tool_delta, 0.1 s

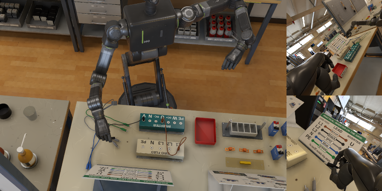R -166 1595 707, 24 92 -32, 19 -36 -91, 1, tips 17 35 106, 20 57 107, 7 45 62, -10 43 55, -22 42 51. L 486 1464 1099, -28 90 -32, 58 43 69, 10, tips 17 -29 106, 17 -65 108, 6 -43 74, -10 -40 66, -21 -39 60. Base. Camera 1716, 1 85 53, 100 -1 0

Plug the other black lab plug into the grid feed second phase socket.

R528516486493494481499t501507497i501493496m500500500r500500500l500500500 L500500500500500500501t500500500i500500500m500500500r500500500l500499500 B500500500
